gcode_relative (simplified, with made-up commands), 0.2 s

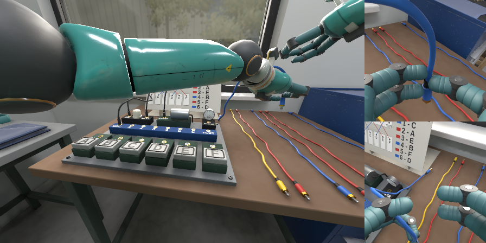R 604 -308 282, 74 32 -59, 39 -92 -1, 25, tips 0 -22 129, 12 20 131, -12 21 130. L 567 -303 179, 45 -82 -36, -84 -53 15, 2, tips 0 12 129, 12 -5 131, -12 -9 130. Base. Head 0 23. Camera 201 0 251, 92 0 -39, 0 -100 0

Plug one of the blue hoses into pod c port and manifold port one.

T1 G91 G1 X0.0 Y0.0 Z0.0 A0.0 B0.0 C0.0 S25.4
T2 G91 G1 X0.0 Y0.0 Z0.0 A0.0 B0.0 C0.0 S0.0
